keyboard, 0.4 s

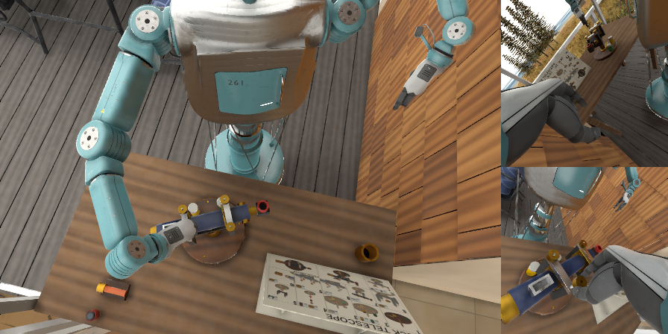R -156 863 115, -1 100 0, 84 1 54, 10, tips 15 30 124, 15 66 125, 7 45 63. L 481 817 525, 0 100 0, 56 0 83, 33, tips 15 -14 124, 15 -80 125, 6 -44 74. Base. Camera 1122, 2 94 34, 100 -2 0

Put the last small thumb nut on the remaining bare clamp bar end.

R> w1 l1 x10
